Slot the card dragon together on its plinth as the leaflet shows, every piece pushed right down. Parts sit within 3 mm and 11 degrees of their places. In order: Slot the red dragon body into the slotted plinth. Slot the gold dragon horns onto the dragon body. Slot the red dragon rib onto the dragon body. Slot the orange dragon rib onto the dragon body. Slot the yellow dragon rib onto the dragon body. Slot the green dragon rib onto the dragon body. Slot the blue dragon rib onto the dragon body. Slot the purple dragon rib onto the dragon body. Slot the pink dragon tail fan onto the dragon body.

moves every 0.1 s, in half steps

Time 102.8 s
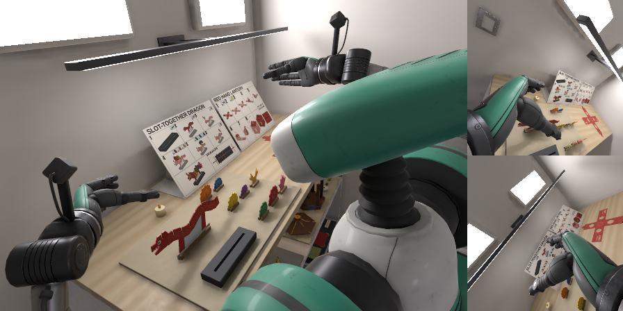C526 R521531436404514523523502597096t515488623i521606624m504606625r487607622l472604602e637559409 L444566362551528582585502447096t515512623i521394624m504394625r487393622l472396602e451624261

hold
R501492498e504488493 L501492498
R503474495502500501500e511462479 L504474497e503476495
R505456494e516434468 L504458497502500501500e506458492
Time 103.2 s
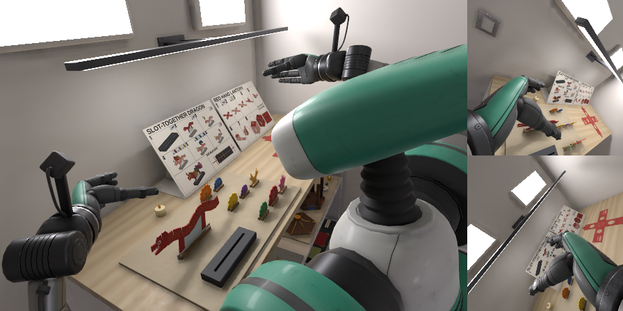C526 R521527435404513523523501597096t515488623i521606624m504606625r487607622l472604602e638556407 L444563361551528582585502447096t515512623i521394624m504394625r487393622l472396602e450622261

R504452496e518420464 L504452497e511450492
R500466500e514428469 L501466498e511458492
R496484504498500499500e507448477 L496484503498500499500e507472495
R495500506e502476487
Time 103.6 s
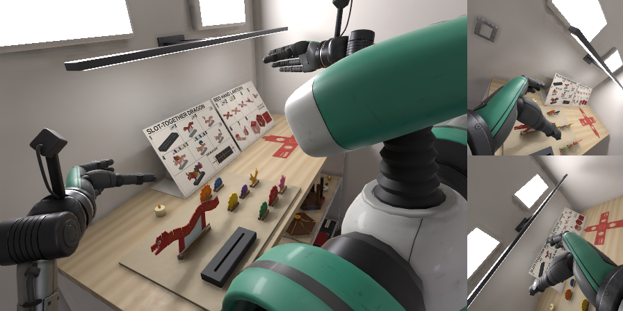C526 R521521435404513523523502597096t515488623i521606624m504606625r487607622l472604602e641542401 L444557361551528581584502446096t515512623i521394624m504394625r487393622l472396602e452614259

hold
hold
hold
hold
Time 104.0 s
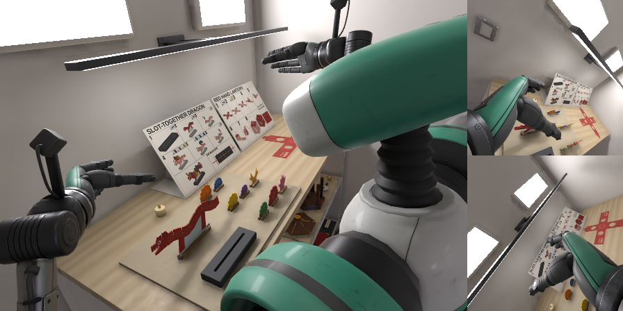C526 R520522436404514523523502597096t515488623i521606624m504606625r487607622l472604602e641541400 L444557362551528581584502447096t515512623i521394624m504394625r487393622l472396602e452614259

hold
B500497501
B500491503
B500484505
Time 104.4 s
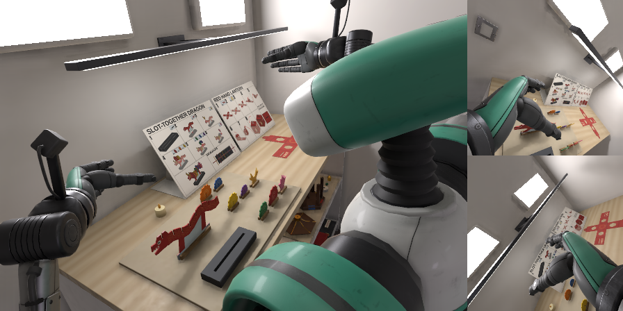C526 R520521436404514523523502597096t515488623i521606624m504606625r487607622l472604602e642541401 L444557361551528582585502447096t515512623i521394624m504394625r487393622l472396602e453614260

B501479506
B501473507
B501467509
B501461512
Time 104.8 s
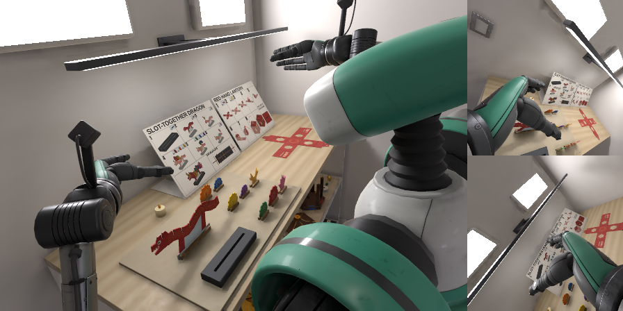C526 R527522444403514520521502598096t515488623i521606624m504606625r487607622l472604602e647541410 L452557368549528583586502449096t515512623i521394624m504394625r487393622l472396602e462614265

B502456513
B502451514
B502447515
B502443517
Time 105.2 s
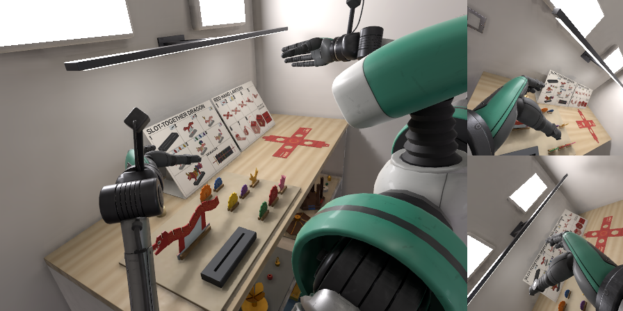C526 R536522457402514516517502599096t515488623i521606624m504606625r487607622l472604602e657541427 L464557377545528585588502452096t515512623i521394624m504394625r487393622l472396602e477614274

B502439518
B502436518
B503434519
B503432520
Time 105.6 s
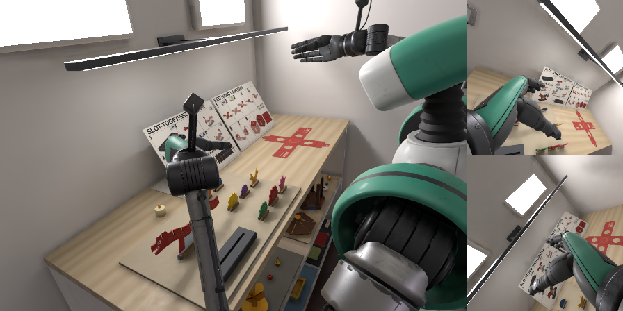C526 R547521473402513511511502599096t515488623i521606624m504606625r487607622l472604602e669541450 L479557391541528587590502457096t515512623i521394624m504394625r487393622l472396602e497614288

L499500502 B503431520
B503430520
B503430520
B503430521
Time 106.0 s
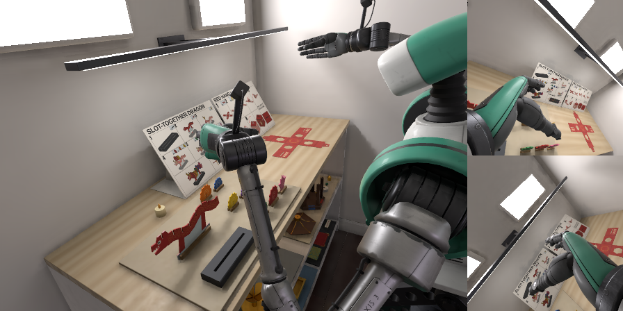C526 R557522493401514506506502600096t515488623i521606624m504606625r487607622l472604602e680541476 L494557406536528589593502462096t515512623i521394624m504394625r487393622l472396602e518614305

B502431520
B503433519
B502435518
B503438518
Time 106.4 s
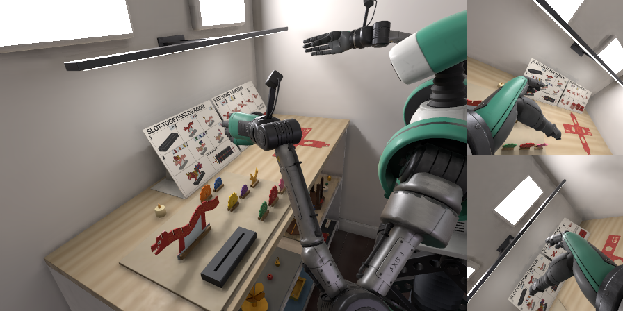C526 R566522512401513500500502600096t515488623i521606624m504606625r487607622l472604602e691541501 L508557422531528591594502467096t515512623i521394624m504394625r487393622l472396602e538614322

B502441518
B502445516
B501449515
R499498497 B502454513
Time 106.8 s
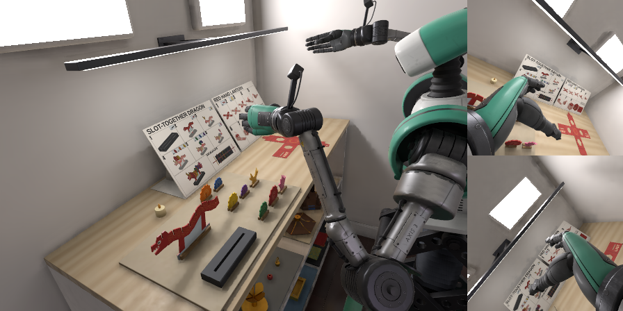C526 R573522525401513496496502600096t515488623i521606624m504606625r487607622l472604602e698542523 L518557433527528592596502471096t515512623i521394624m504394625r487393622l472396602e553614337

B502459512
B501464510
B501470509
B501476507
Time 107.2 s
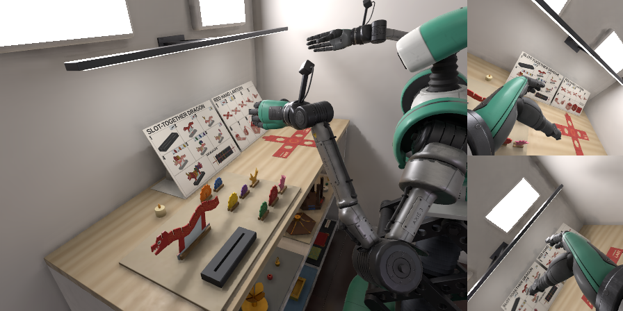C526 R577522537401513493493502600096t515488623i521606624m504606625r487607622l472604602e702541537 L526557444524528593597502474096t515512623i521394624m504394625r487393622l472396602e563614347

B501482505
B500488503
hold
hold
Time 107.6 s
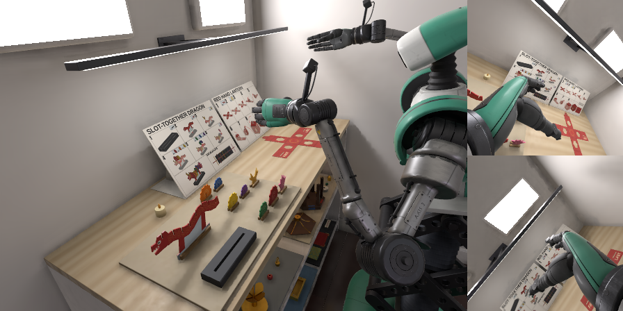C526 R578522540401513492492502600096t515488623i521606624m504606625r487607622l472604602e703541543 L528557446523528593597502475096t515512623i521394624m504394625r487393622l472396602e567614351

hold
hold
hold
hold
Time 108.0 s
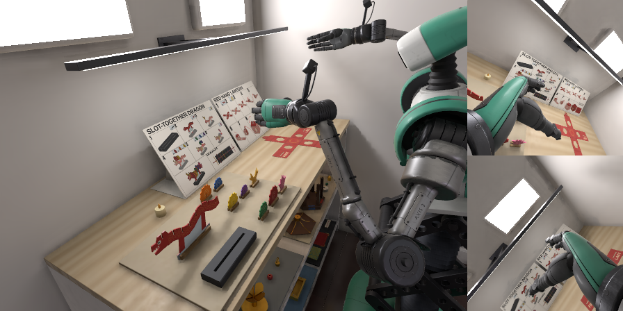C526 R578521540401513492492502600096t515488623i521606624m504606625r487607622l472604602e703541543 L527557446523528593597502475096t515512623i521394624m504394625r487393622l472396602e567614351

hold
Li501500500r500507501l500501500
Li502500500m501500500r500533498l502518507
Lm502500500r502561474l505549500
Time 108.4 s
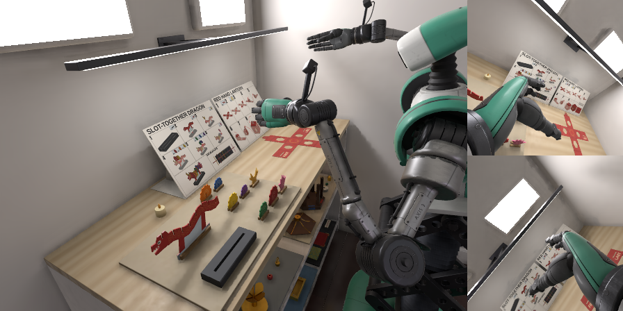C526 R578521540401514492492502600096t515488623i521606624m504606625r487607622l472604602e703541543 L527557446523528593597502475096t515512623i522395624m505394625r487416622l473407607e567614351

Li502500500r502554453l507562474
Lr504530452l505543455
Lr502507473l503514462
Lr500501492l501500480
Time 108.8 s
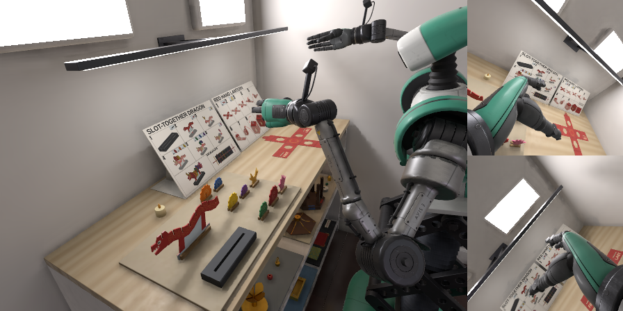C526 R578521540401513492492502600096t515488623i521606624m504606625r487607622l472604602e703541543 L527557446523528593597502475096t515512623i524395624m506394625r490460571l478461565e567614351

Lr500500495
L496502498496500503500t500495501i500508501m500505500l501500496
L488504494487502507500t500490501i500514501m500511500
L477510488477502511500t500488501i500514500m500512500
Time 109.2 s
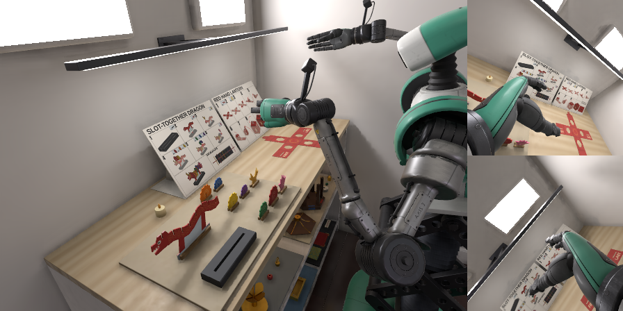C526 R578521540401513492492502600096t515488623i521606624m504606625r487607622l472604602e703541543 L526558445523534591597504474086t515505624i524406626m506402625r490460567l479461560e566612350

L463518479469502513500t500487500i500511500m500512500
L456524476464502518500t500488500i500512500m500512500
L451524473461502519500t500487500i500513500m500512500
L452526476462502517500t500487500i500512500m500512500
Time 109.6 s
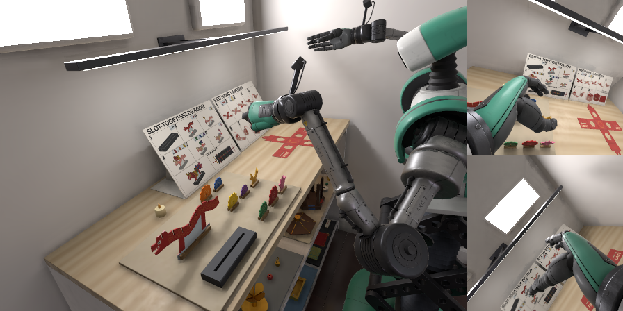C526 R578521540401513492493502600096t515488623i521606624m504606625r487607622l472604602e703541543 L516564440519558579595508471055t515489624i524421625m506417625r490460567l479461559e563603346

L452526476462502517500t500488500i500512500m500512500
L452526476461502519500t500490500i500505500m500512500
L452524476461502519500t500491500i500505500m500505500
L452526476462502517500t500498500m500505500
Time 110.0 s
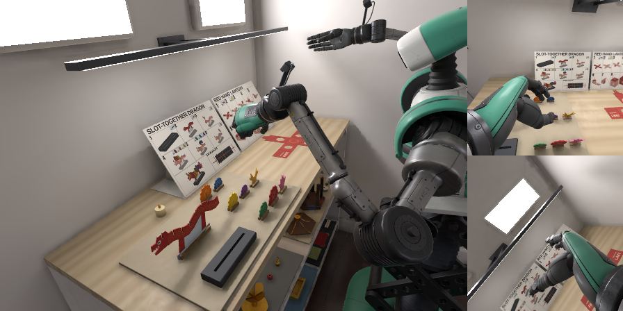C526 R578521540401513492493502600096t515488623i521606624m504606625r487607622l472604602e703541543 L506570434512578561594511467032t515477624i524430625m506428625r490460567l479461559e560592342

L454528476462502517500t500497500
L453528478463504519500t500497499i500503499m500503499r500499499
L453528478463504519500t500499500i500501500m501501500
L453528478461502519500t500497500i500502500m500502500r500500499
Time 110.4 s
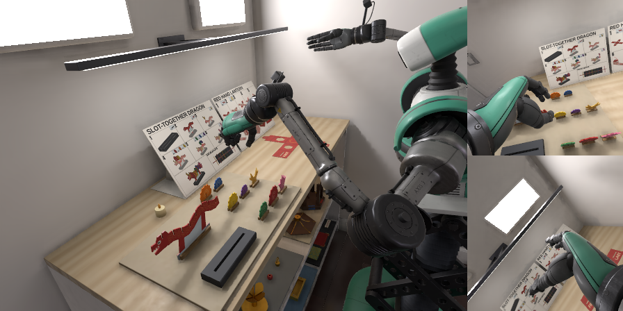C526 R578521540401514492493502600096t515488623i521606624m504606625r487607622l472604602e703541543 L496576429503592539591513461028t515475624i524433625m506431625r490460566l479461559e557587344

L455528479461502519500t501492498i499504499m500504499r500500498l500500498
L455528479461502519500t500500501i500499500m500499500r500501500l500501500
L455530479464502518500t500502500m500498500r500500501l500500501
L454530476464502518500m500498501r500500501
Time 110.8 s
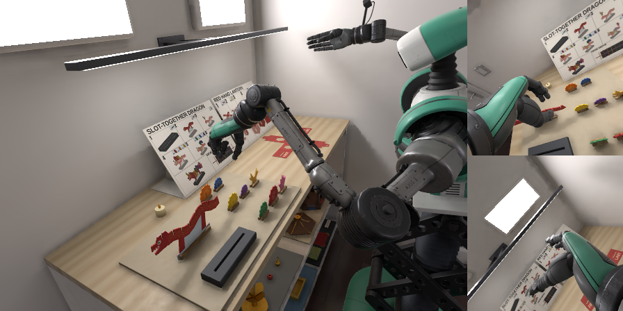C526 R578522540401514492493502600096t515488623i521606624m504606625r487607622l472604602e703541543 L486582423491599514589514457026t515474624i524432625m506432625r490460566l479461559e554586348

L453532478463502519500t500502500
L453532478461502519500
L455532479461502519500
L455532479461504519500
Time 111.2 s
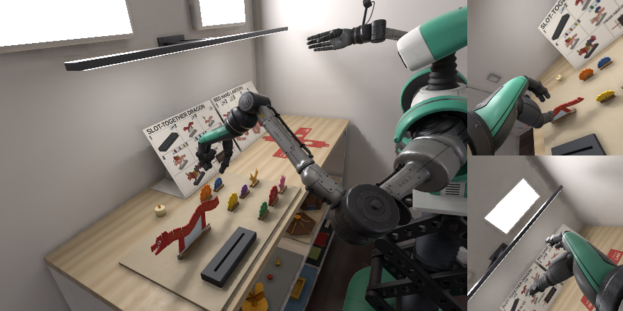C526 R578521540401514492493502600096t515488623i521606624m504606625r487607622l472604602e703541543 L476589418479597488587512452028t515475624i524432625m506432625r490460566l479461560e551586352

L455532477461504519500
L454532476463502519500
L454534476463502519500
L455540479462502517500
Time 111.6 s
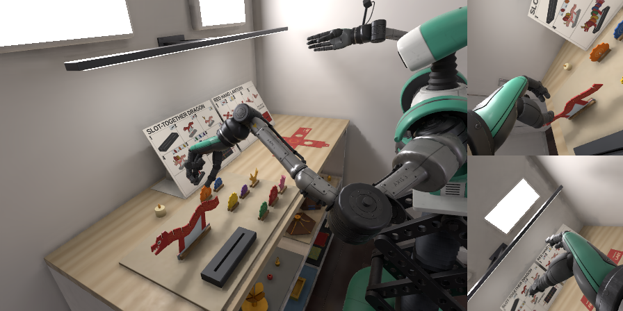C526 R578521540401514492493502600096t515488623i521606624m504606625r487607622l472604602e703541543 L467595412467587464584510447028t515475624i524432625m506432625r490460566l479461560e550587354

L458544481462504517500
L465548485464504518500
L473556486469502516500
L482556491478502511500
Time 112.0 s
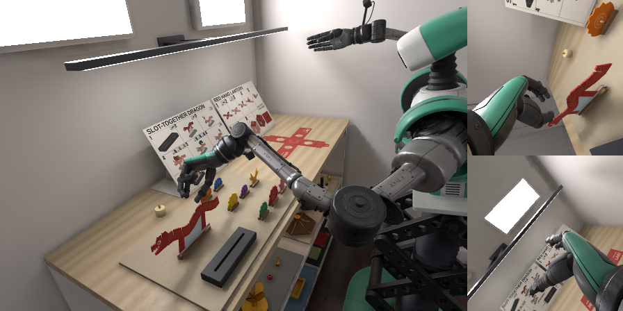C526 R578521540401514492493502600096t515488623i521606624m504606625r487607622l472604602e703541543 L459605408458573446583506444028t515475624i524432625m506432625r490460566l479461560e550590356

L489548495
L496532498496500503500
L501520498
L500510500
